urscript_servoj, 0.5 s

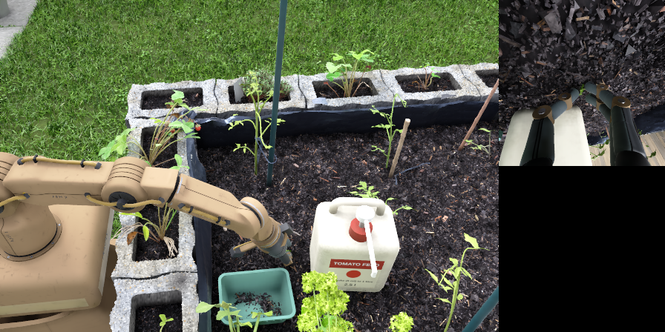R joints 10 79 39 14 51 -140, 574 -15 408, 39 25 -88, -22 96 18, 8, tips 0 -11 122, 10 11 123, -10 11 123. Torso joints 26. Camera 439 -550 1225, 7 70 -71, 99 -11 0
servoj([0.1698, 1.3745, 0.6854, 0.2377, 0.8947, -2.4496])
rq_move(235)
set_thumb([0.000, -0.011, 0.122])
set_index([0.010, 0.011, 0.123])
set_middle([-0.010, 0.011, 0.123])
set_torso([0.026])

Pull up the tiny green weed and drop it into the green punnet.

rq_move(255)
set_thumb([0.000, -0.006, 0.122])
set_index([0.010, 0.005, 0.123])
set_middle([-0.010, 0.007, 0.122])
